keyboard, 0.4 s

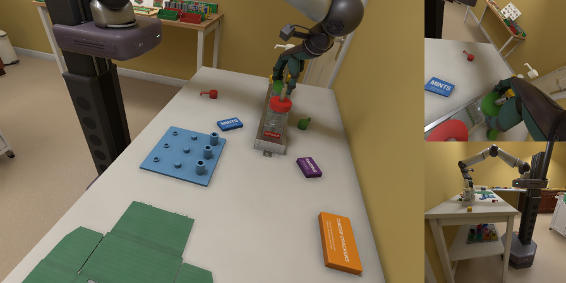R 233 287 637, 0 100 0, -24 0 97, 49, tips 14 15 124, 25 78 126, 6 79 125, -10 43 56, -22 42 51. Base. Camera 1289, 4 63 78, 100 -7 0

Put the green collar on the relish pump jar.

> a2 s1 e36 x14 thumb 2 0 -1
